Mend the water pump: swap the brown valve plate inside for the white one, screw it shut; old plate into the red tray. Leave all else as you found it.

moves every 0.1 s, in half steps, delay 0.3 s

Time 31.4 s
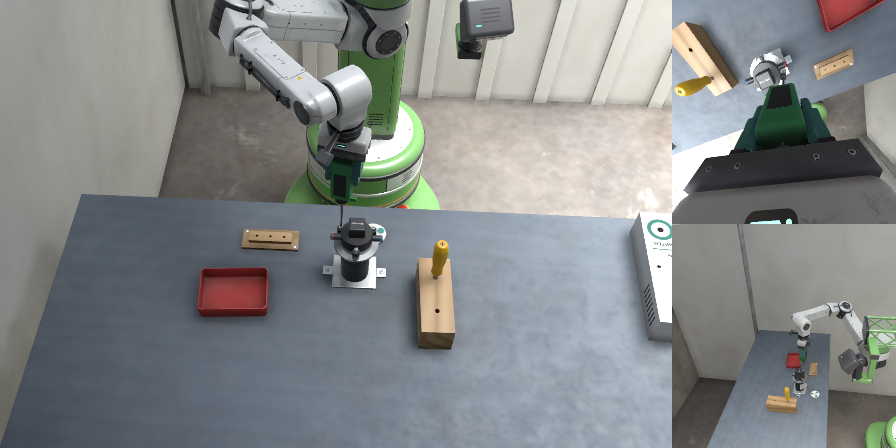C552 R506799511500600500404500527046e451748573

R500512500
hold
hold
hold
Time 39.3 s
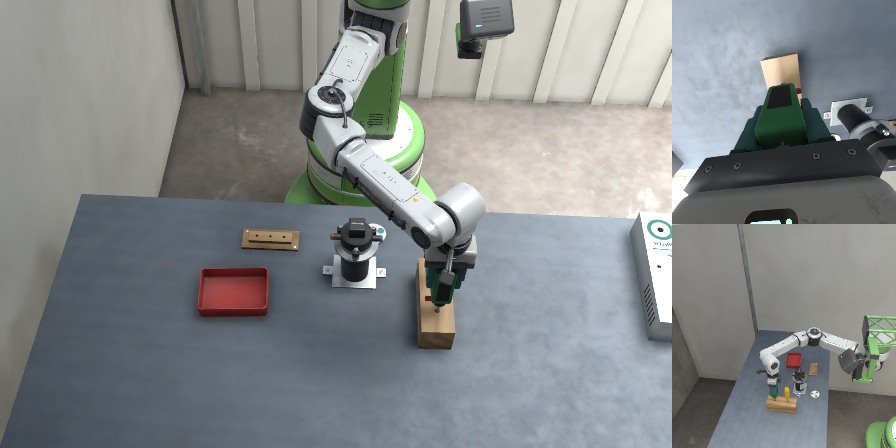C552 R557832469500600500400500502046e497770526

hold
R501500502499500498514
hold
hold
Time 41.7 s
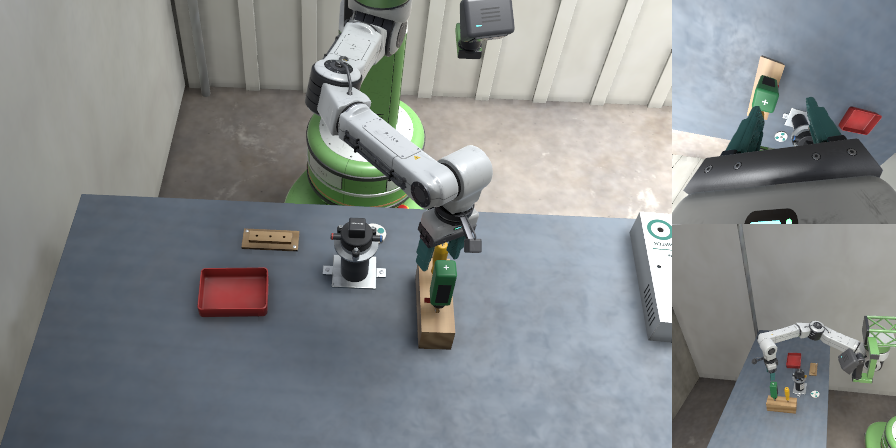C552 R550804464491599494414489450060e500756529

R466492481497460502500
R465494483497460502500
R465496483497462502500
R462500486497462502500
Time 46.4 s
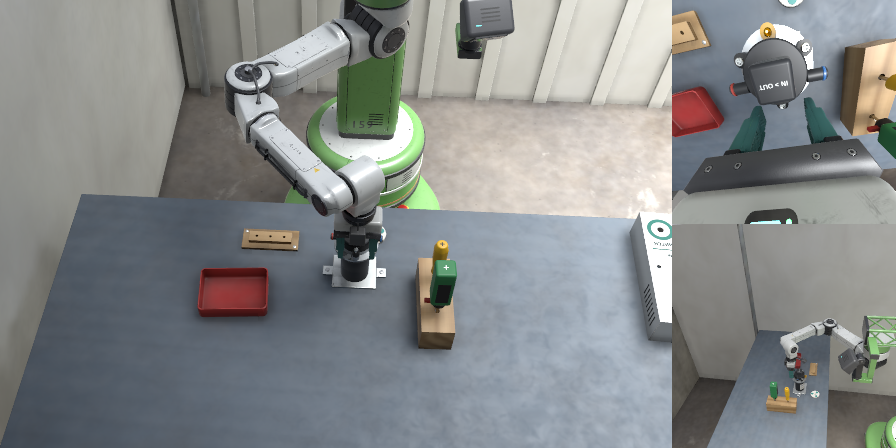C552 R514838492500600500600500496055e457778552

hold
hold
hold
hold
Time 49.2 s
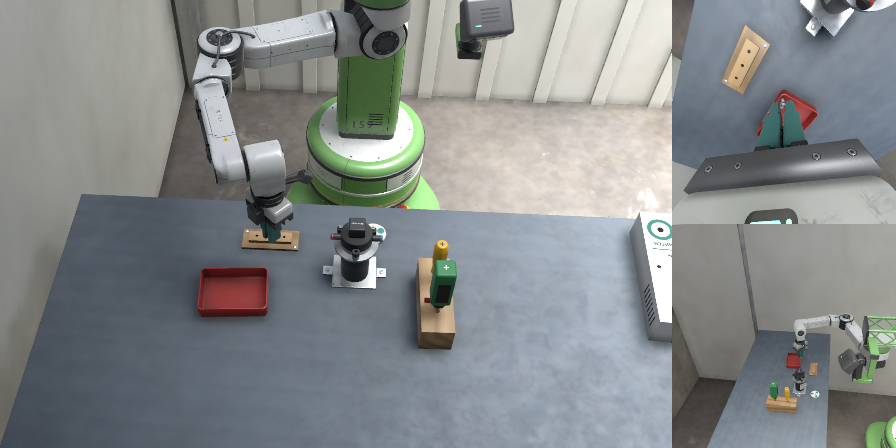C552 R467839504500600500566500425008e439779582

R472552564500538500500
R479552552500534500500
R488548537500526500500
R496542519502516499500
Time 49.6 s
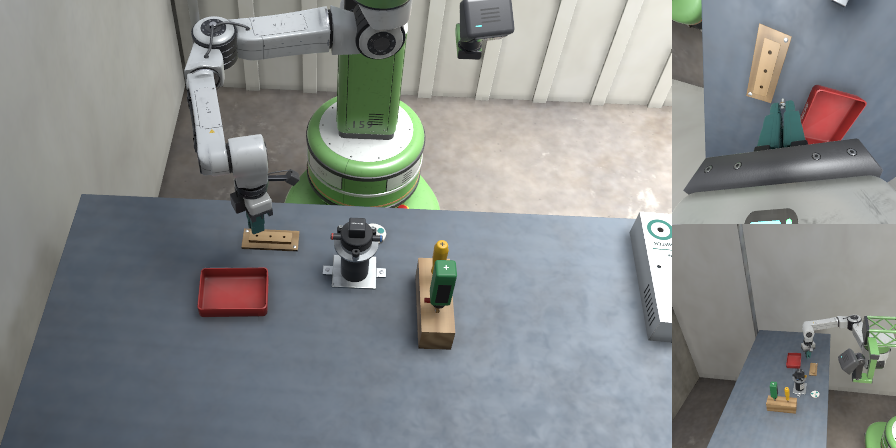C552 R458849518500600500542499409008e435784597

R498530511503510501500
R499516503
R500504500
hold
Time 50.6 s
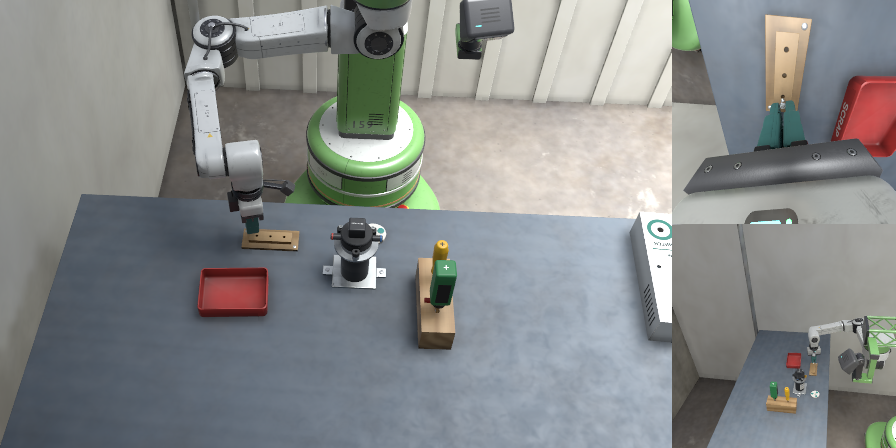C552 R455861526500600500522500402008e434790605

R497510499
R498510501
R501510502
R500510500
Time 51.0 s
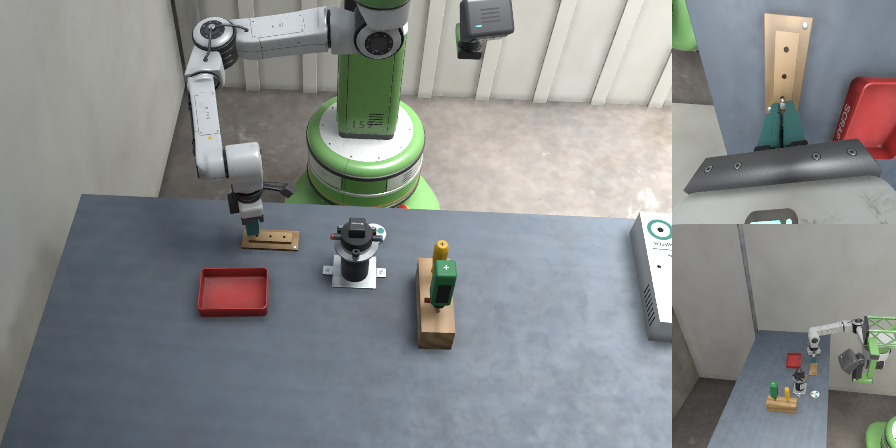C552 R455863526500600501522500402008e434791605

R500512500
R500512500
R503508501
hold
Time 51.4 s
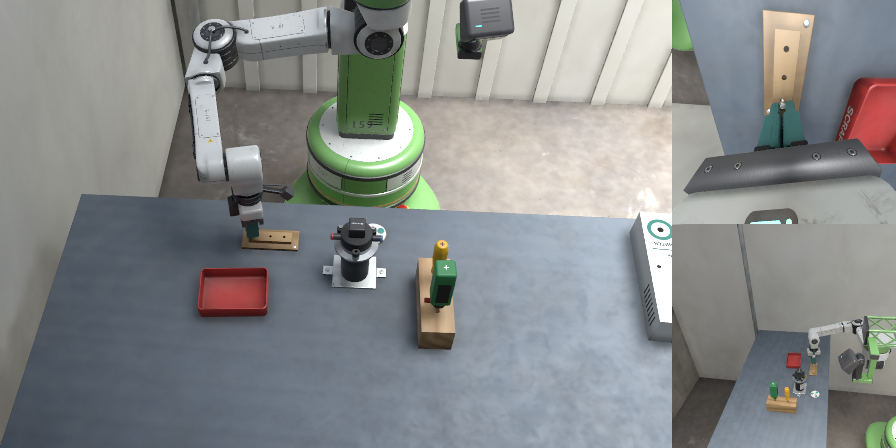C552 R455865526500600500522500402008e434792604

R500500500
hold
hold
R500500500498500501510
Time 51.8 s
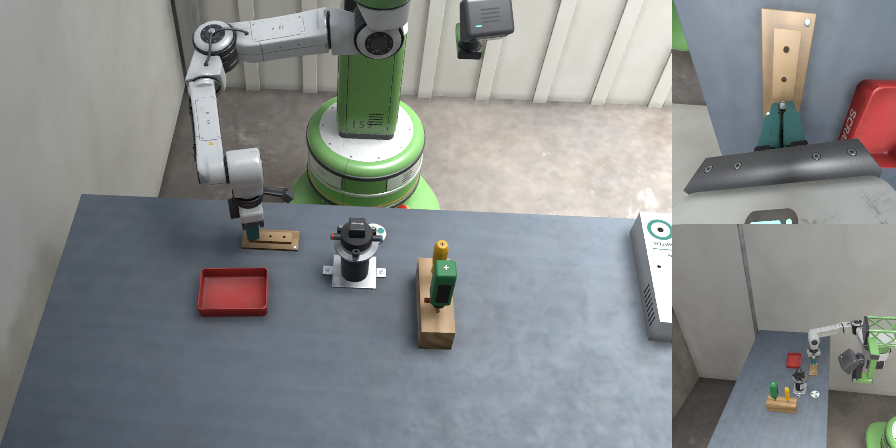C552 R455867526500600501522500402008e434793604

R500500500498500501509
hold
hold
R500496500
R500482500
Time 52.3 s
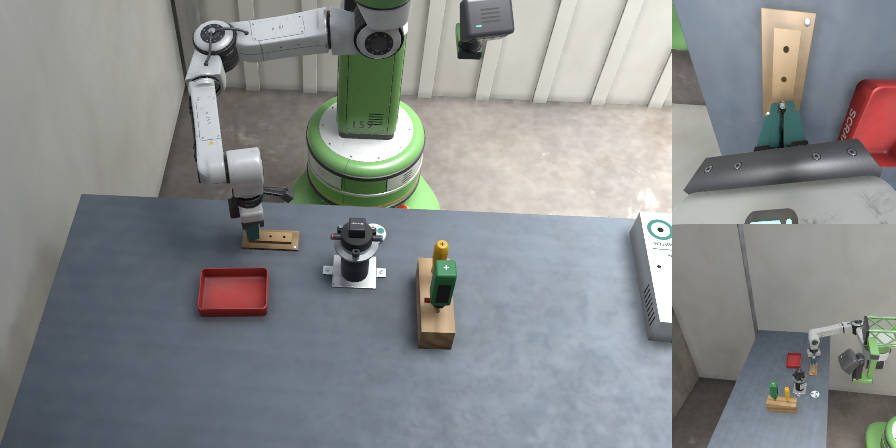C552 R455867526500600500522500402013e434793605

R503466501497502499500
R516452495493510500500
R528444489487520502500e497484514
R546440482482528502500
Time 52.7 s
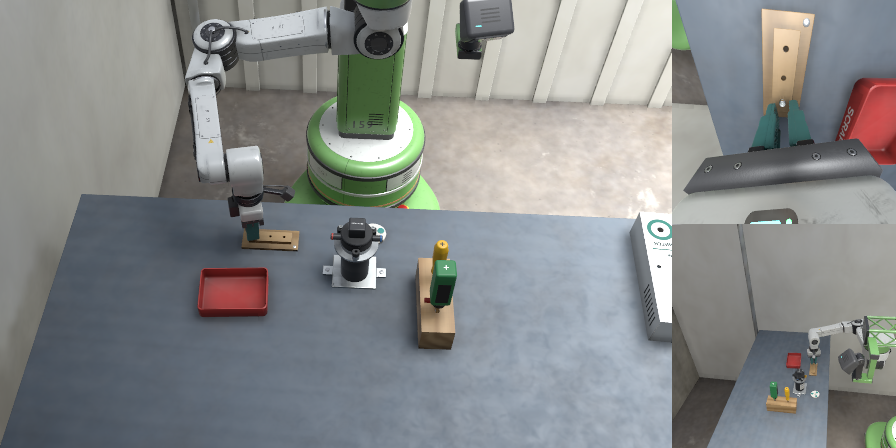C552 R455865526500600500522500402017e434792605

R558438479482532502500
R569438474486532504500
R575440475491534504500
R579442474496536501500
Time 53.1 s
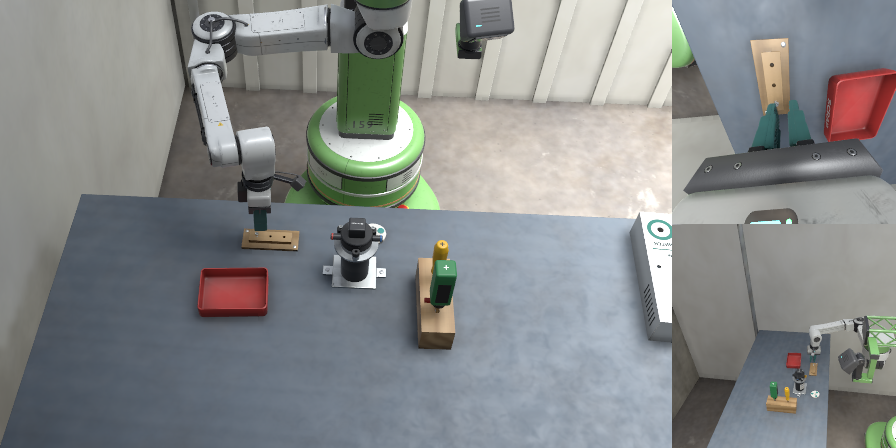C552 R462853523498599489506490401017e433788606

R582444475499538498500
R584450476505536497500
R584454478508534495500
R582462480512534492500
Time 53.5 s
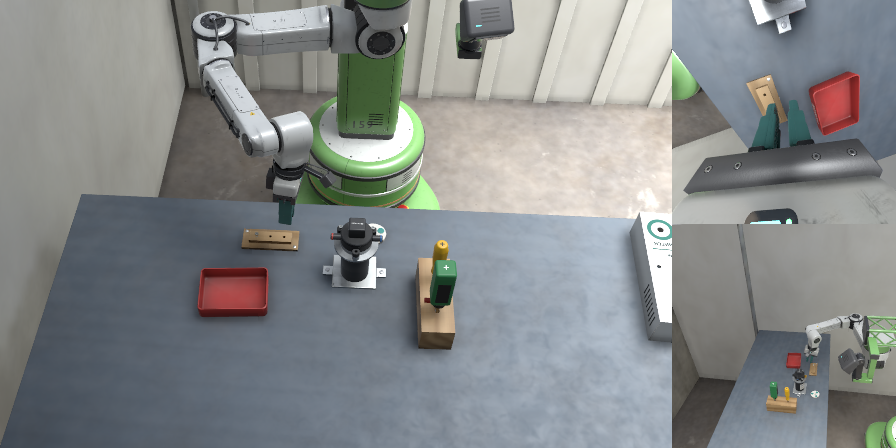C552 R478840518492599485481484403017e435780597

R576470481512530490500
R564488484511524488500
R548506490510520489500
R527524494507512493500
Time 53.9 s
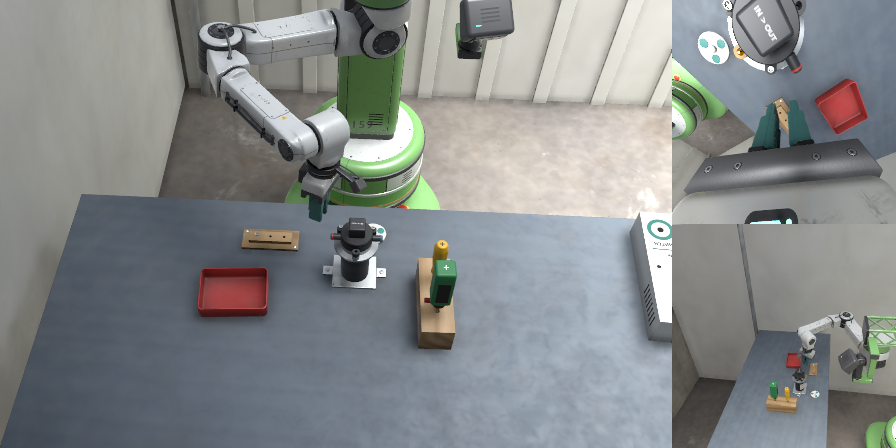C552 R495831513494600493457491410017e441774579

R511534498
R502532499
R500522500
R500510500
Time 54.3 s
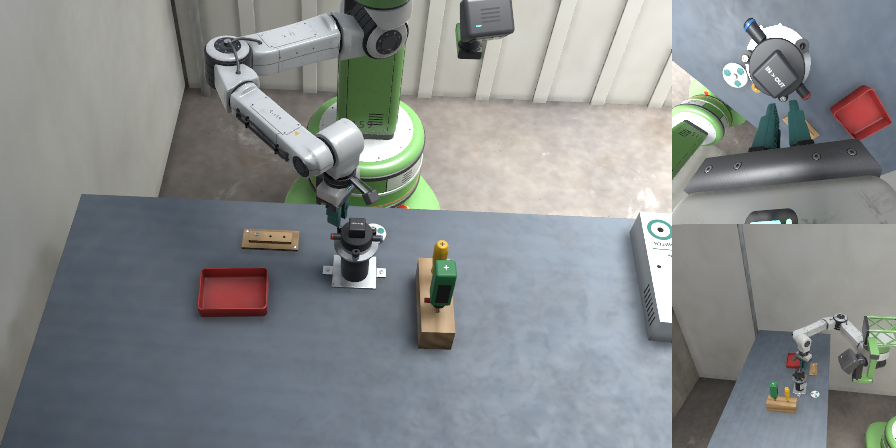C552 R504833511499600500447499415017e445775569

hold
hold
hold
R500500500500502500483
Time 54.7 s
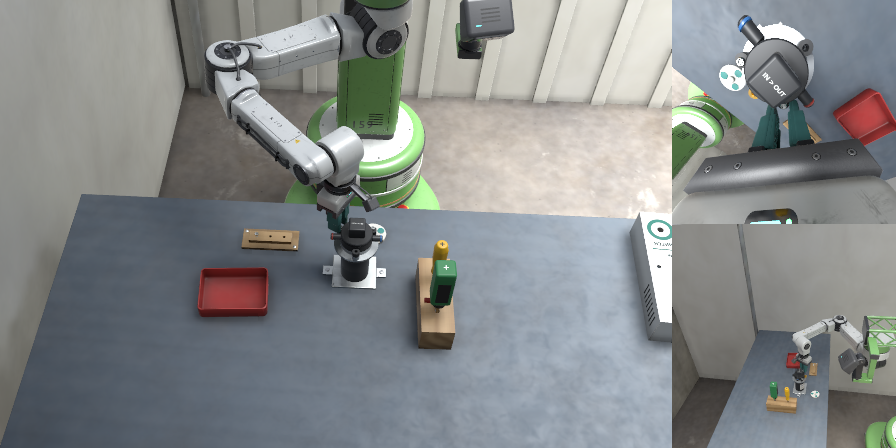C552 R504838511500600500447500415017e445778569

hold
hold
hold
hold
hold
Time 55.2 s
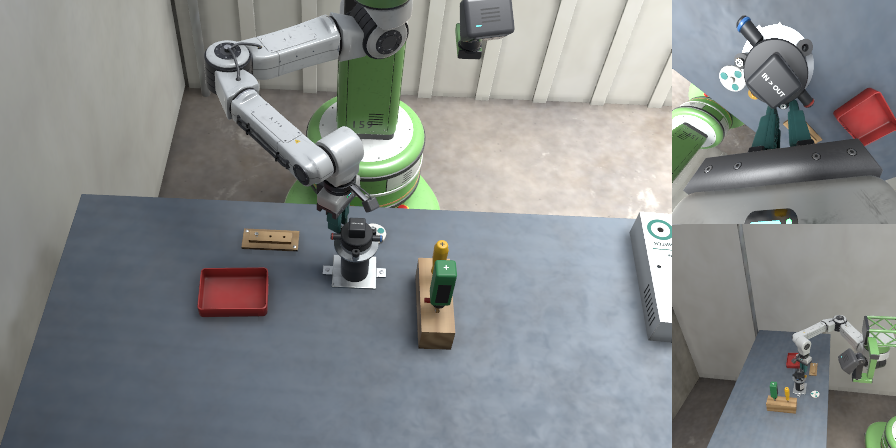C552 R504838511500600500446500416017e445778569

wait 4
R499496503
R499492503
R501482502
R498472501
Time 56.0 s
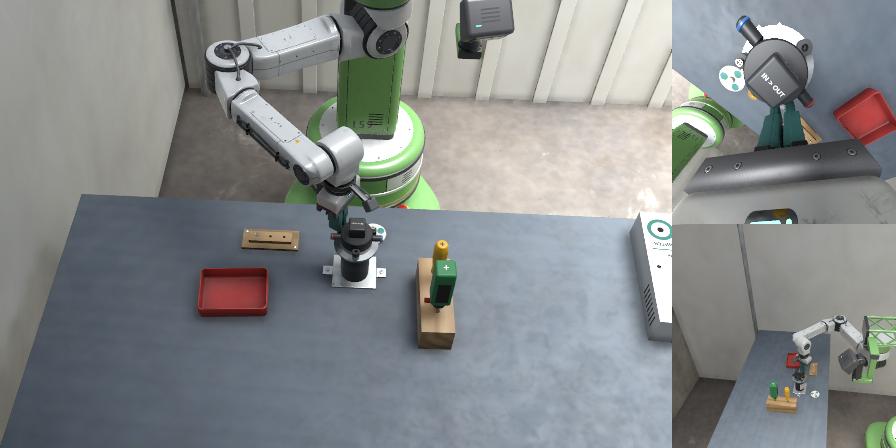C552 R504838511500600500446500416008e445778569

R491466504500508500500
R479468509500516500500e488490522
R463486517500526500500
R448508522500534500500
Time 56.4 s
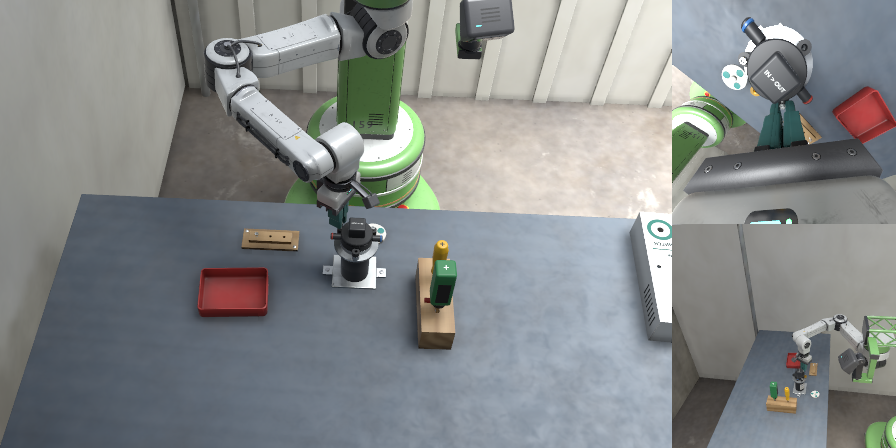C552 R504835511500600500446500416008e445776569

R441524527500538500500
R441530527500538500500
R443532526500540500500
R443536526500540500500
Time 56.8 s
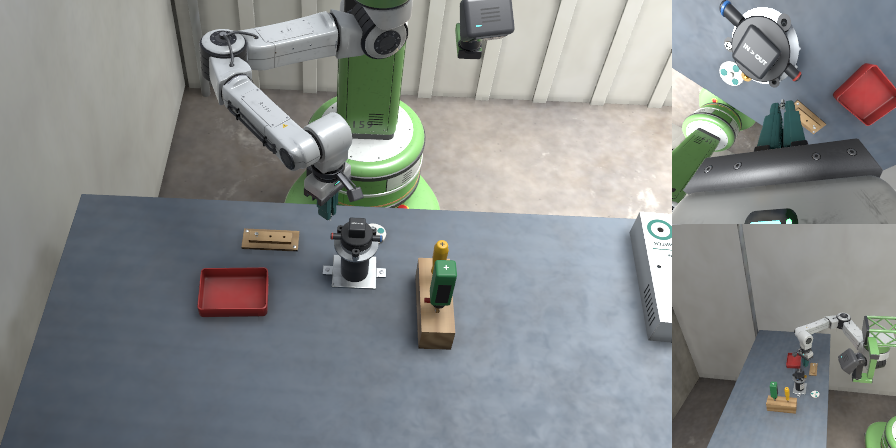C552 R498831514500600500435500424008e442775576

R445538526500538500500
R447540525500538500500
R449542524500540500500
R450544523500540500500
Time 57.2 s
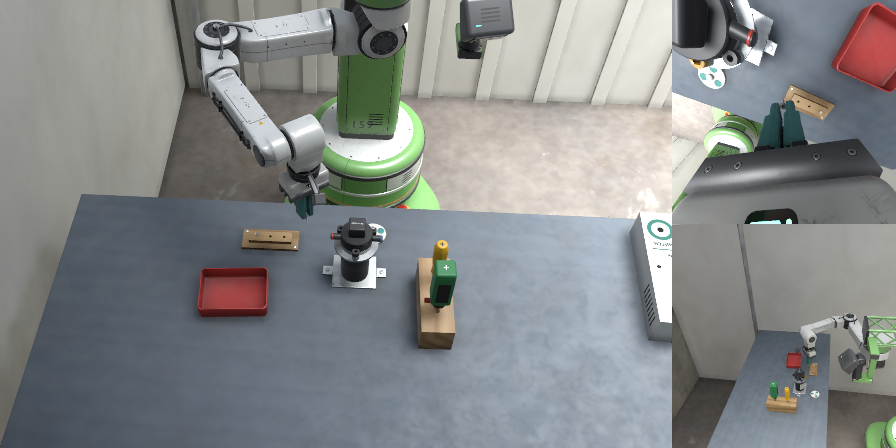C552 R484839520500600500414500449008e437779588

R452546522500538500500
R455548520500538500500
R465546516500534500500
R476542511500528500500
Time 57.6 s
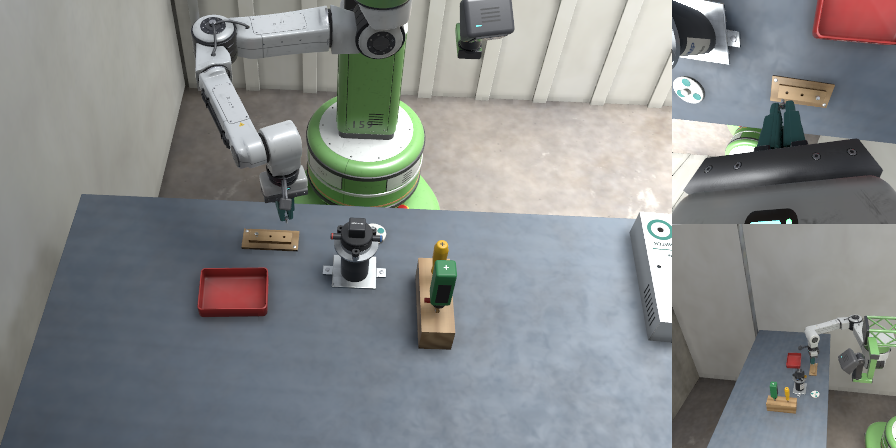C552 R473848525500600500403500475008e434784598

R487534506500518500500
R494528502500510500500
R498516501
hold
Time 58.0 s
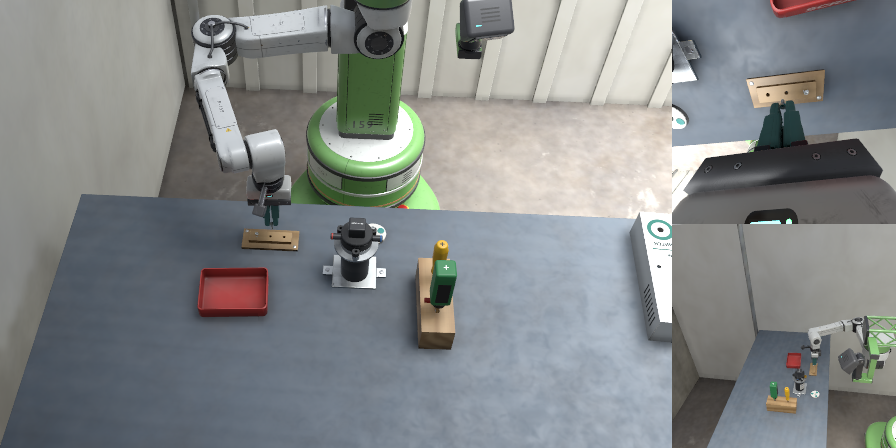C552 R466857528500600500400500500008e434789604

hold
hold
hold
R500500500
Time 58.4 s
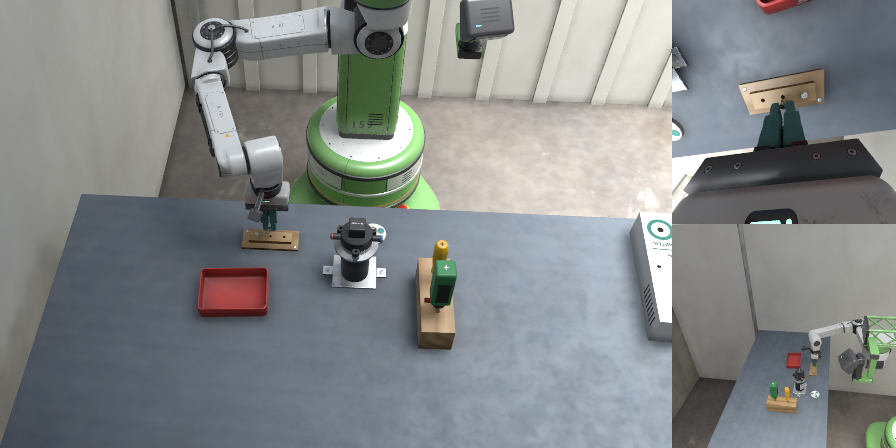C552 R465861529500600500400500504008e434791604

R500506500
R500510500
R502510499
R502510499
R500510500
R500510500
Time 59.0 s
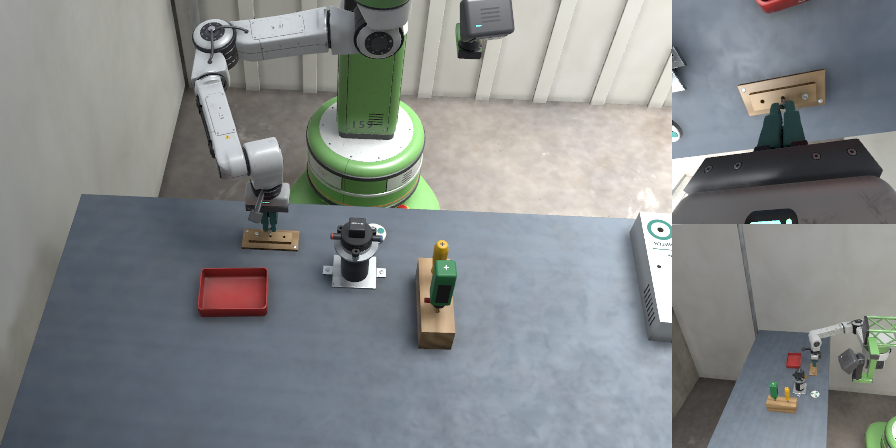C552 R465863529500600500400500504008e434792604

R500510500
R500510500
R500510500
R500508500
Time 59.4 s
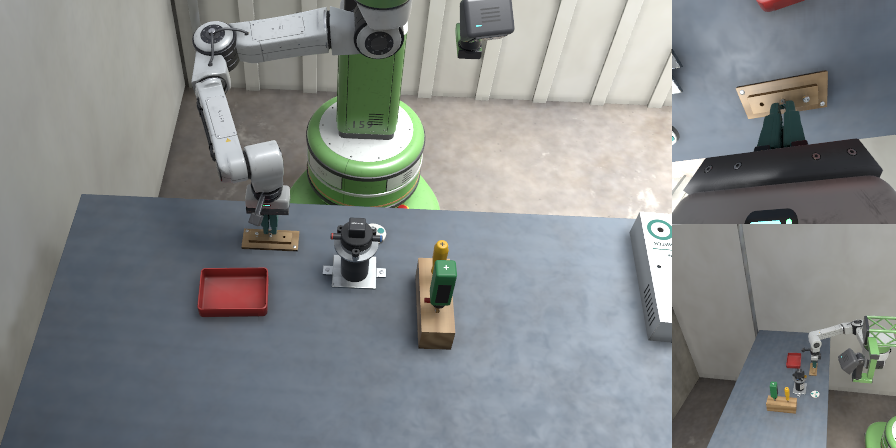C552 R465865528500600500400500504008e434793604

hold
hold
hold
R500500500500500500510
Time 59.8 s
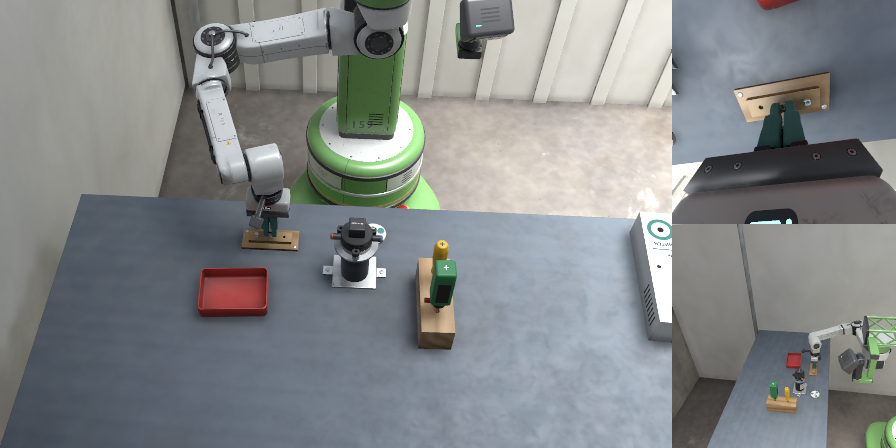C552 R465867528500600500400500504008e434794604

R500500500500500500509
hold
hold
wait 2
R501490502e499500503
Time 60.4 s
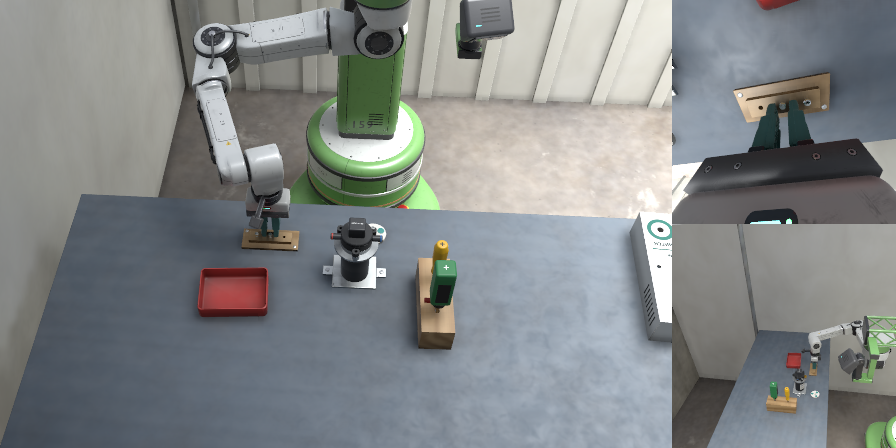C552 R465867528500600500400500504017e434794604

R501472502e497490507
R511454510496508501500e497482517
R526442521490518499500
R544438534487526499500
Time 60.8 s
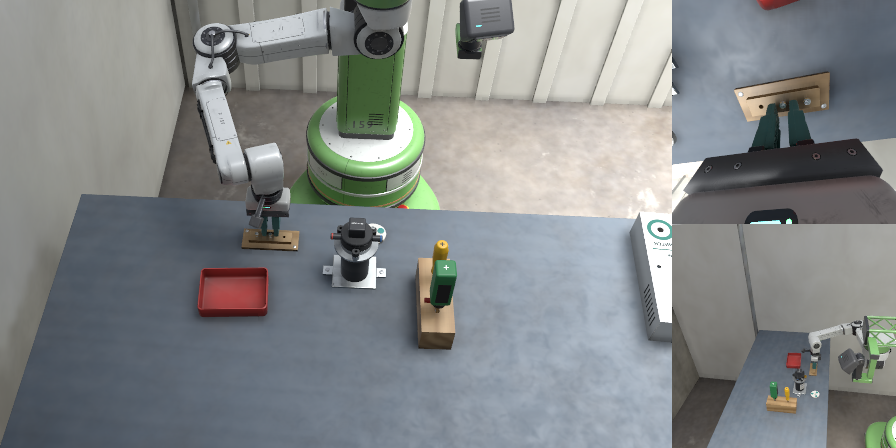C552 R465866529500600500400500504017e434794604

R560438544484532498500
R573440545487534499500
R579442544490534499500
R584446533493534500500
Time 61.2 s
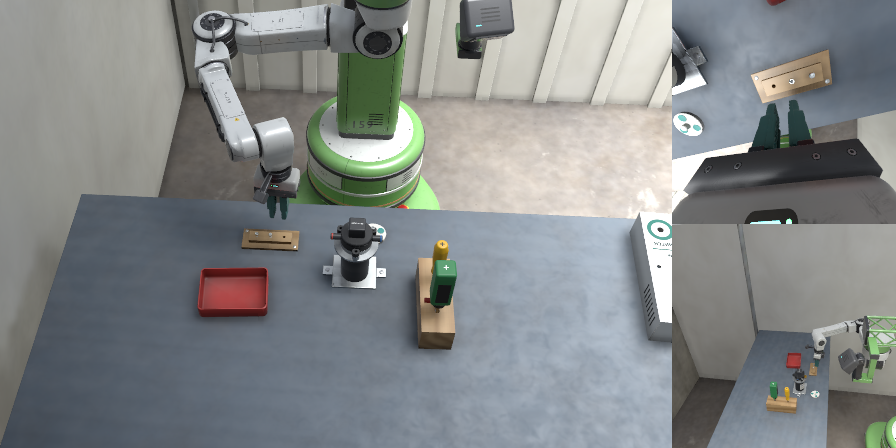C552 R472854534500600492402502518017e433790610

R587446524494534502500
R592448509497534499500
R594448493499534498500
R590454472502534499500
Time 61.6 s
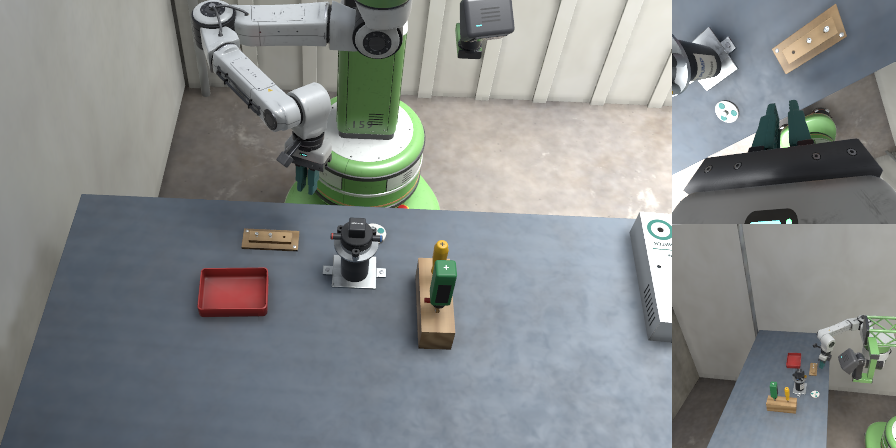C552 R489842542497599485409504542017e433784612

R585460454504534499500
R575466436507534496500
R567474423508534495500
R556486413509534492500
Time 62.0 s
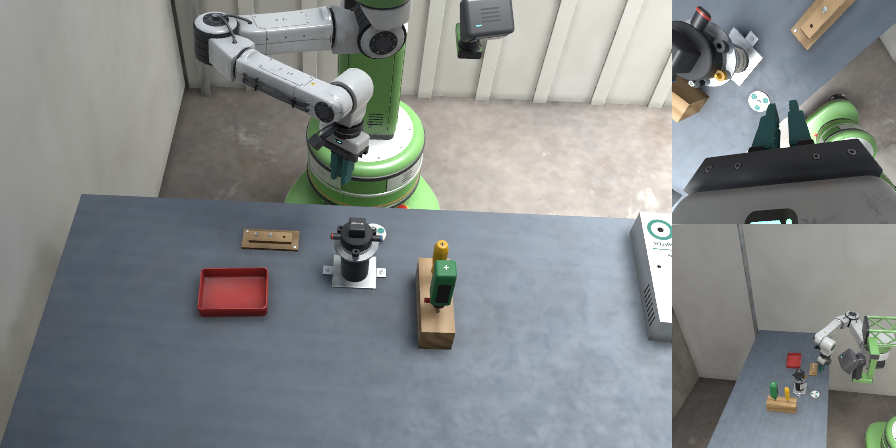C552 R508831539493599485422504562017e437774589

R544498411509532492500
R531512420509530492500
R522524435509524492500e526536456
R513534458506516491500e515536476
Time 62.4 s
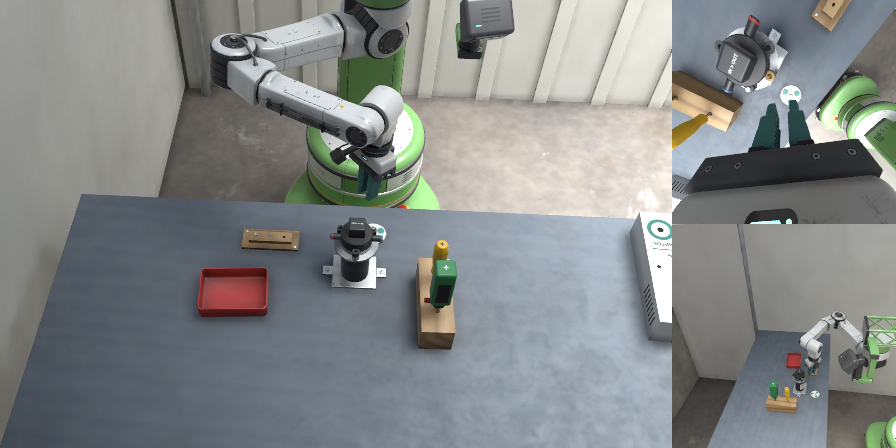C552 R520827524494600492437502578017e449769564

R504540481502510496500e503530491
R499538496
R500528500499500498500
R500518500
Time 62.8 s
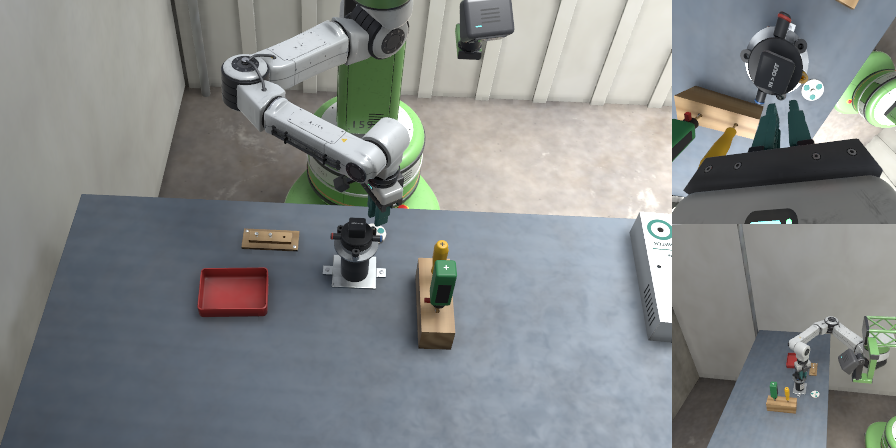C552 R525833510500600500453500588017e455775554

R500506500500500500500
hold
hold
hold
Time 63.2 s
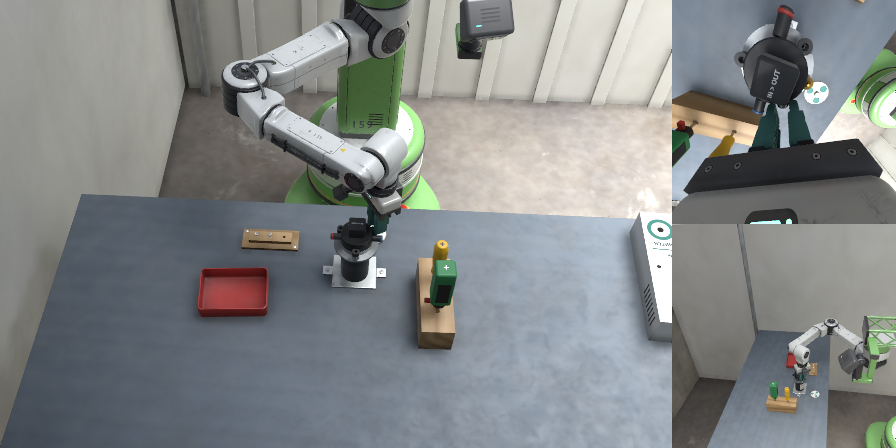C552 R525838510500600500454500589017e455779554

R498498501500500500483
hold
hold
hold
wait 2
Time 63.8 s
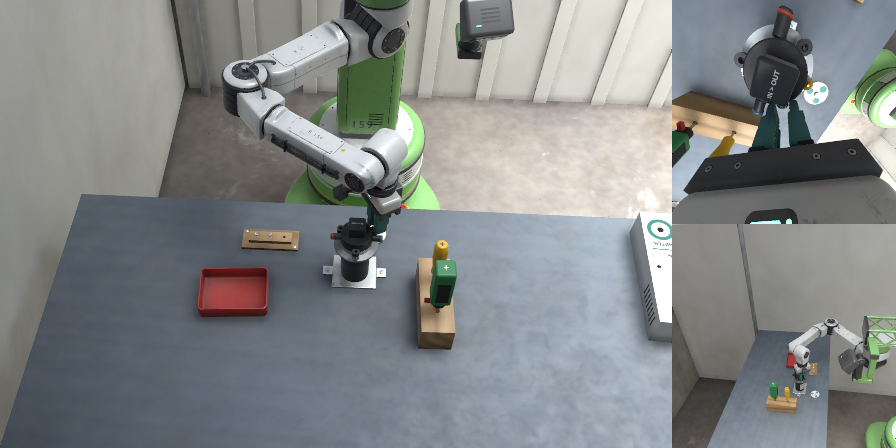C552 R525838510500600500454500589017e455779554

hold
hold
hold
hold
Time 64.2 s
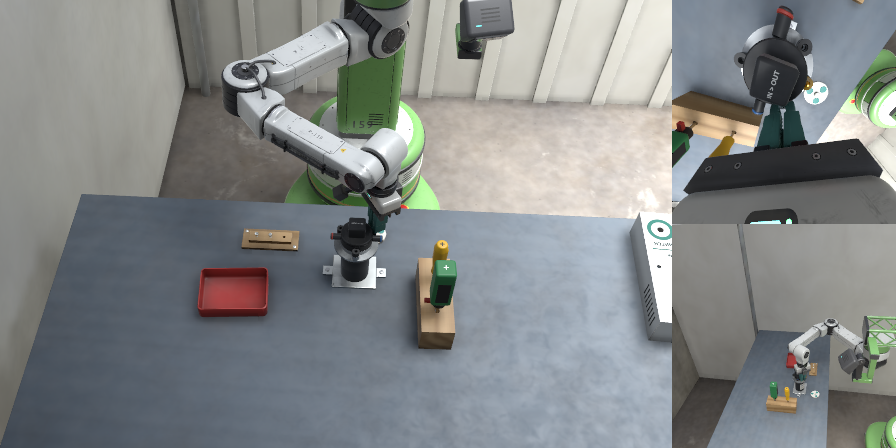C552 R525838510500600500454500589008e455778554

R500496500
R500492500
R500482500
R499472503
R498462516
R496456534
R488466563
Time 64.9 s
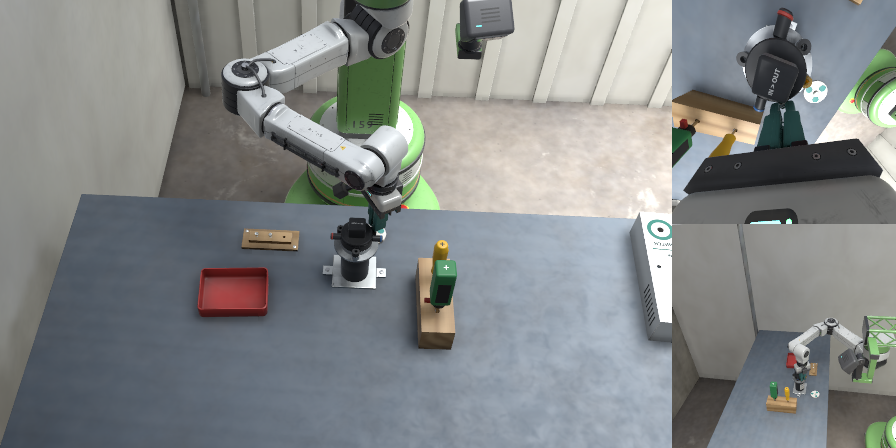C552 R525835510500600500454500589008e455778554

R479484588
R468504600
R455518599
R439532586e443528599
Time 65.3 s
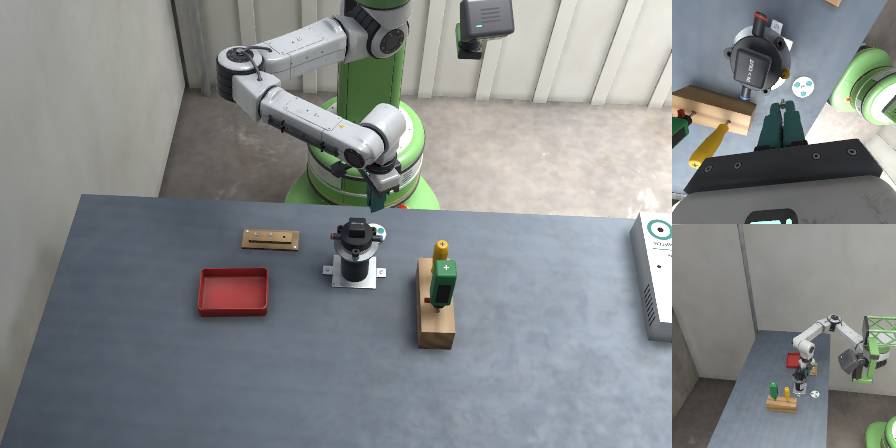C552 R523828519500600499454500589008e452773558

R426544570e447540609
R414552544e459544608
R407556515
R406558488
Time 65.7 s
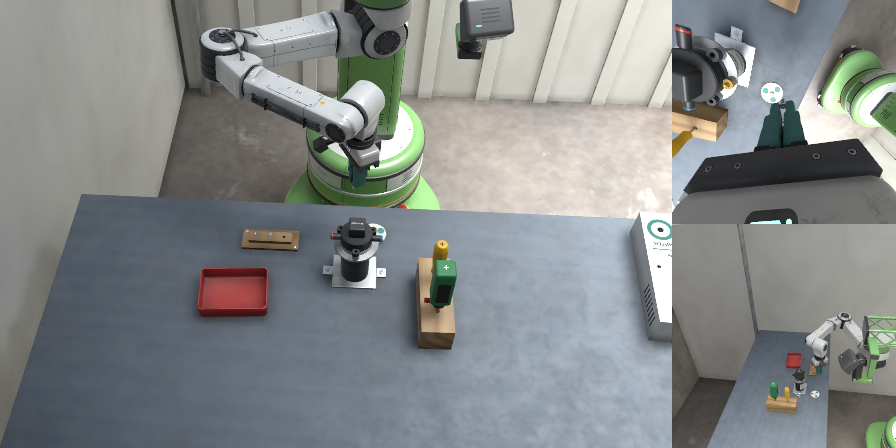C552 R515831537500600499454501589008e442775576

R408556469
R411554456
R420554447
R434550447
